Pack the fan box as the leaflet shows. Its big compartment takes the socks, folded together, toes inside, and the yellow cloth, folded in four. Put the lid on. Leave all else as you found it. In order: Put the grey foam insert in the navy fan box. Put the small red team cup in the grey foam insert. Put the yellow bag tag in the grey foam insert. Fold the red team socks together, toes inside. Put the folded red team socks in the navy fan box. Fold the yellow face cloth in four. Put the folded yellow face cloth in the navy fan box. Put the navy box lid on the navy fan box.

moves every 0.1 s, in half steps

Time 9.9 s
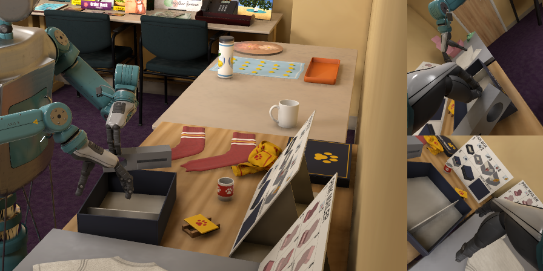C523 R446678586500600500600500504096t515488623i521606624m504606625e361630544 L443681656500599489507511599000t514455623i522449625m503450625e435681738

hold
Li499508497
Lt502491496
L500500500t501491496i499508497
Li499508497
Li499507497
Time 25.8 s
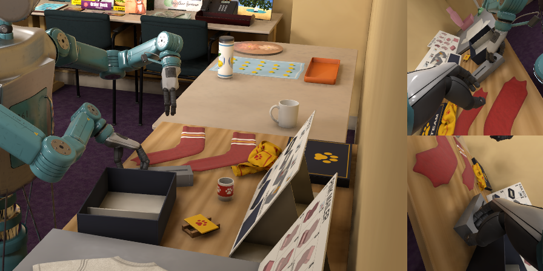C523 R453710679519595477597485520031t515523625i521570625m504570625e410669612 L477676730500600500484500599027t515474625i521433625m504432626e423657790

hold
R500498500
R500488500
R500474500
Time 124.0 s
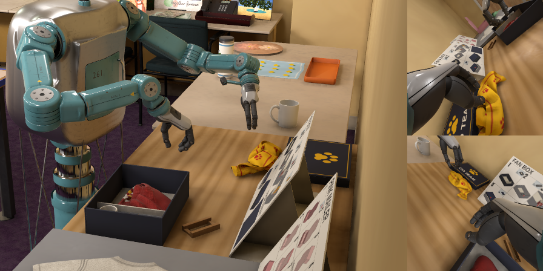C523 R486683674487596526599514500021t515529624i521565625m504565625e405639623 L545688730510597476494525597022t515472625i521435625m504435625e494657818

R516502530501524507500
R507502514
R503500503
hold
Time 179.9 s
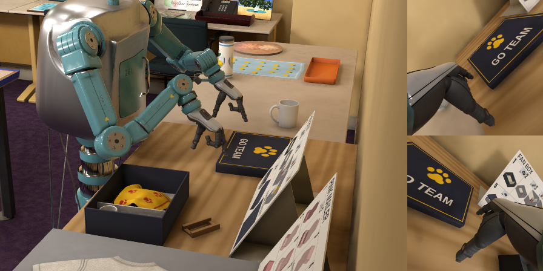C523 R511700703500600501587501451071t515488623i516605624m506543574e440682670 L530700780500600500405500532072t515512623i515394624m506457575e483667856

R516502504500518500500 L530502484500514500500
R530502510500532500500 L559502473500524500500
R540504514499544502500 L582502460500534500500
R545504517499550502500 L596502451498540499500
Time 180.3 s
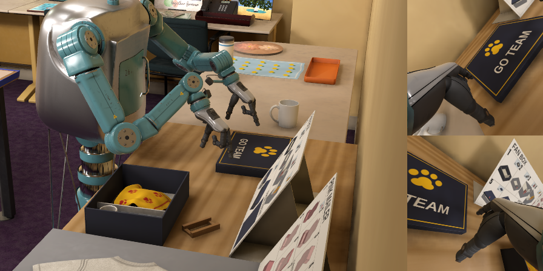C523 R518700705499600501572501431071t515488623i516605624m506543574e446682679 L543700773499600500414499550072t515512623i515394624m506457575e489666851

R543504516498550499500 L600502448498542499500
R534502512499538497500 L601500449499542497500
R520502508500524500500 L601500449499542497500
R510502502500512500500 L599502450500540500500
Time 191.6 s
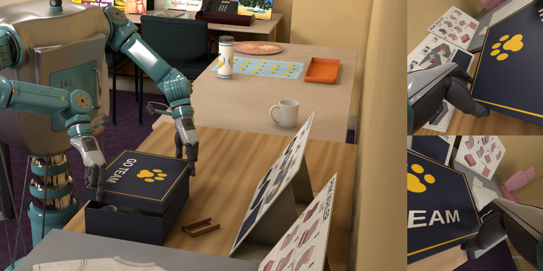C523 R437688607495600497549500413045t514506625i513587626m506545563e366614597 L493692656496600497450501587047t513496625i513412628m506455563e481662749

R507512499 L486516498499496502500
R500506500t507511500i502488500 L486508492
R498502499 L485502489
R498504499502500496500 L485498489501502498500
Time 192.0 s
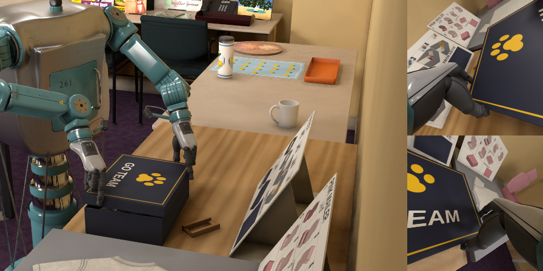C523 R436690606495600496551499414044t514506625i513587626m506545563e365615597 L492695655496600497448501585047t512496625i513412628m506455563e480664749

R500508500504500495500 L486498492
R502512501502500494500 L488498493502502496500
R503516503503500493500e498502499 L490500494500502494500
R505520504 L490506494
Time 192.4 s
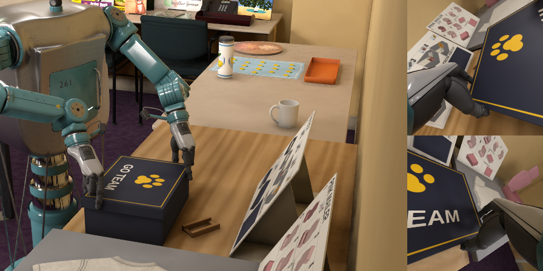C523 R435693606498600498551500414044t514506625i513586626m506545563e363617597 L491695655499600498448501586047t512496625i513412628m506455563e480664748

R506520502502500494500t506513499 L492512494501502498500
R507522505 L492518494
R507522505 L492520494
R507518505 L492518494
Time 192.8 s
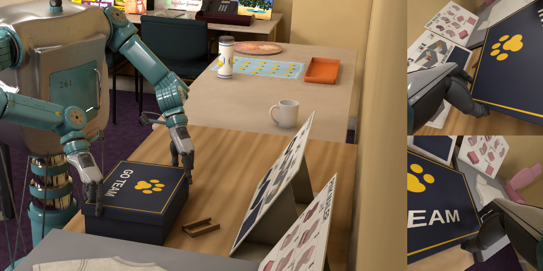C523 R435699606500600499551499414043t514507625i513587626m506545563e364619597 L491699655500600499448501586047t512495625i513412628m506455563e479665748

R507510503 L493510495
Rt506511500i502487500 L492506494
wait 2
Rt505509500i502490500 Lt505490501
Rt502504500i501496500 Lt502496500i501501500
Rt501500500i500501500 Lt500501500i500499500
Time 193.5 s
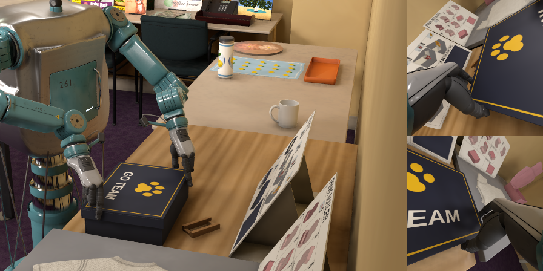C523 R435700606500600499551499414044t514507625i513587626m506545563e364620597 L491700655500600499448501586048t512496625i513412628m506455563e478665748

Rt501499500i500501500 Li500498500
Rt501498500i500501500 Lt501501500i500497499
Rt502498500i501501500 Lt502501501i501497500
Rt502494500i501504501m500500501 L496502498500500500500t502505501i501496500m500500501
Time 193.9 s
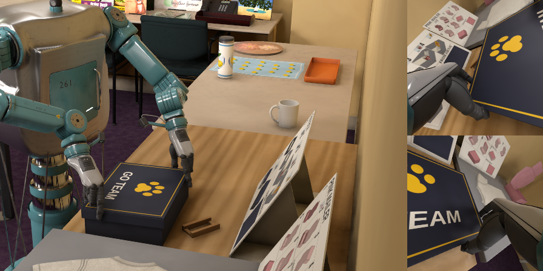C523 R436700606500600499551499414048t512504624i512590625m506545563e365620597 L491700655500600499449501586052t510500624i512410627m506455563e478665748

Rt503487500i503512500m500499506 Lt504513499i502489498m500501505
Rt503482497i504516497m500498507 Lt506513497i503486497m500502507
R502500501t501489498i504514496m500499507 Lt507510497i503485496m500502508
Rt500496499i502508497m500500506 L498500499t505506498i501493498m500500506
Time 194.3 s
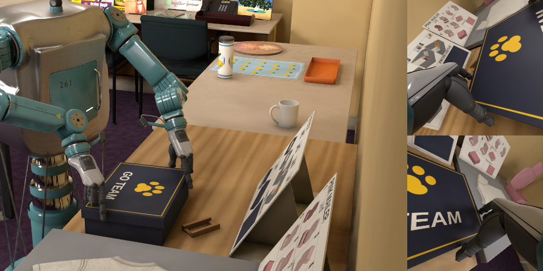C523 R436700607501600499551499414072t516487623i516607623m506543570e365620597 L490700655500600499449501586073t516514622i515395624m506457570e478666748

Ri499500500m500501504 Lt501500500i500499500m500500504
Rt500501500i499497501 Lt498497501
Lm500500501
Ri500498501m500500501
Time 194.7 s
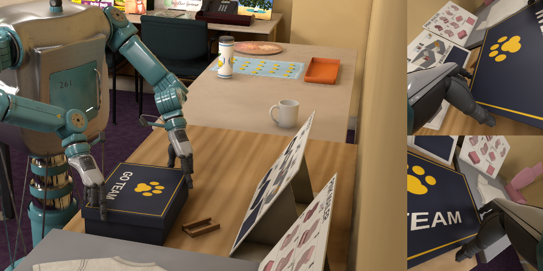C523 R436700606500600499551499414072t515488623i515606623m506544574e365620597 L490700655500600499449501586073t516513622i516394624m506457574e478666748

hold
hold
hold
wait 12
R500498500 L500498500
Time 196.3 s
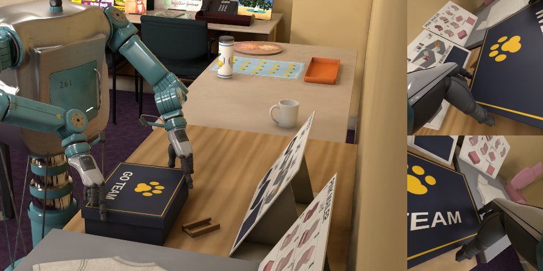C523 R436700606500600499551499414071t515488623i515606624m506543574e365620597 L490700655500600499449501586072t515513623i516394624m506457574e478666748

R500490500 L500490500
R500478500 L500478500
R500460500 L500460500
R497442501 L497442501
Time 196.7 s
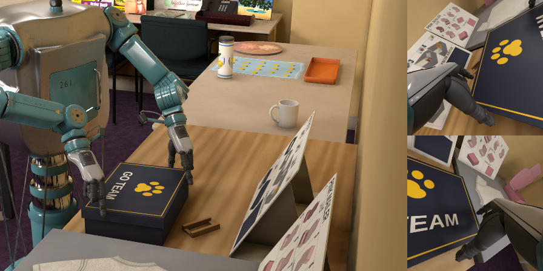C523 R436695606501600499551499414071t515488623i515606624m506543574e363618597 L490696655500600499449501586072t515513623i516394624m506457574e479664748

R490426504e472466499 L490426502
R481416505e461462499 L481416505
R474410506e454464500 L474408506
R471412507e458468502 L471412507
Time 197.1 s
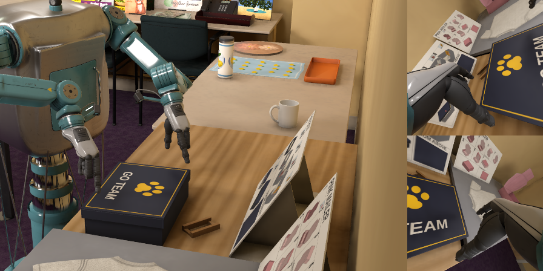C523 R433678607501600499551499414071t515488623i515606624m506543574e356611597 L487679656500600498449502586072t515513623i516394624m506457574e482658745

R476430505e464474502 L475428507e517472481
R483454504 L484454506e516470492
R493474501 L493474501e510474498
hold
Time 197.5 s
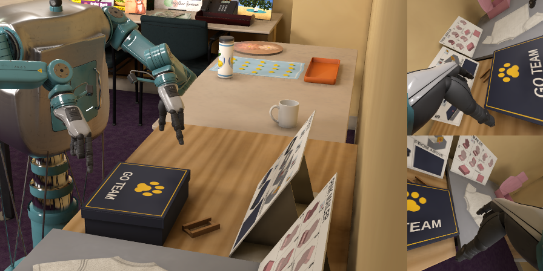C523 R429667608501600499551499414071t515488623i515606624m506543574e351607597 L483668657500600499449501586072t515513623i516394624m506457574e485653742

L501500498
R500500500
hold
hold
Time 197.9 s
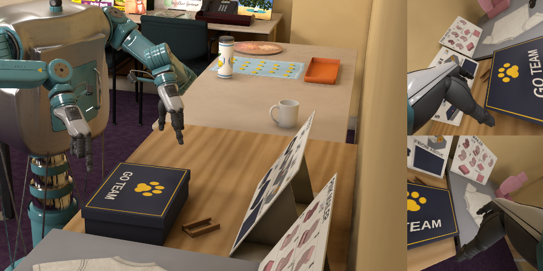C523 R429667608500600499551499414071t515488623i515606624m506543574e351607597 L483668657500600499449501586072t515513623i516394624m506457574e485653742

hold
hold
hold
hold
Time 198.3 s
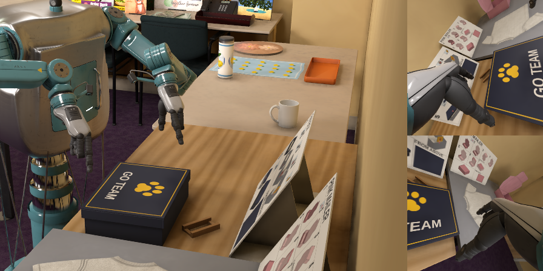C523 R429667608500600499551499414071t515488623i515606624m506543574e351607597 L483668657500600499449501586072t515513623i516394624m506457574e485653742

hold
hold
hold
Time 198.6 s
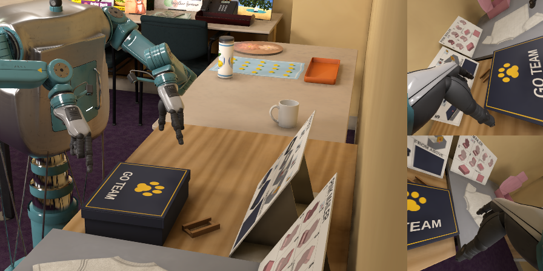C523 R429667608500600499551499414071t515488623i515606624m506543574e351607597 L483668657500600499449501586072t515513623i516394624m506457574e485653742

hold
hold
hold
hold
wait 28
done
